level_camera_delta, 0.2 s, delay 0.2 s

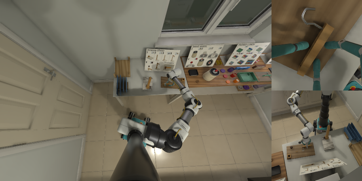R 421 1104 516, 0 100 0, -10 0 -99, 36, tips 0 -25 199, 21 12 199, -21 12 199. Base. Camera 1139, 0 93 36, 100 0 0

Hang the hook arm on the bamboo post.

R500508499500500500501t500501500i499499500m501500500
